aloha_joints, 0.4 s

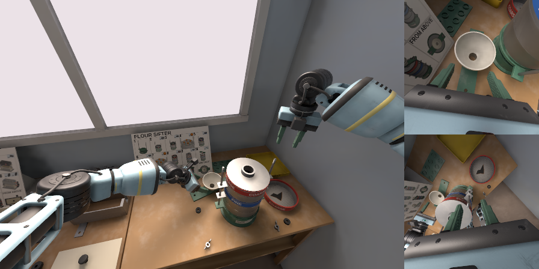R joints 98 45 -73 84 -93 106 -118, 516 -305 377, 1 0 -100, -40 -91 -1, 42. L joints 77 20 -101 70 -93 27 -16, 549 7 82, 29 -58 -76, -89 -45 0, 76. Torso joints 513. Base. Camera 106 1 695, 82 1 -57, 1 -100 0
[1.342, 0.352, -1.761, 1.230, -1.627, 0.470, -0.276, 0.69, 1.704, 0.782, -1.268, 1.463, -1.617, 1.850, -2.054, 0.38, 0.513, 0.000, 0.000, 0.000]

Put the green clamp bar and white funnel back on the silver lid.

[1.206, 0.197, -1.680, 0.932, -1.484, 0.460, -0.560, 0.69, 1.704, 0.782, -1.268, 1.464, -1.617, 1.850, -2.053, 0.38, 0.513, 0.000, 0.000, 0.000]
